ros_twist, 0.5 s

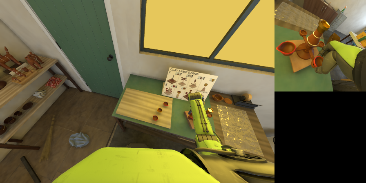R 393 -443 944, 4 8 -100, -68 -73 -9, 35, tips 15 19 124, 24 70 125, 6 69 125, -10 43 56. Base. Camera 122 2 1674, 56 2 -83, 3 -100 0

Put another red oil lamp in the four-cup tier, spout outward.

twist: {linear: {x: -0.006, y: 0.000, z: -0.011}, angular: {x: 0.00, y: 0.00, z: -0.02}}
gripper: {position: 0.020}
thumb: {thumb_x: 0.000, thumb_y: 0.000, thumb_z: 0.000}
index: {index_x: 0.000, index_y: 0.000, index_z: 0.000}
middle: {middle_x: 0.000, middle_y: 0.000, middle_z: 0.000}
ring: {ring_x: 0.000, ring_y: 0.000, ring_z: 0.000}
cmd_vel: {linear: {x: 0.000, y: 0.000}, angular: {z: 0.000}}
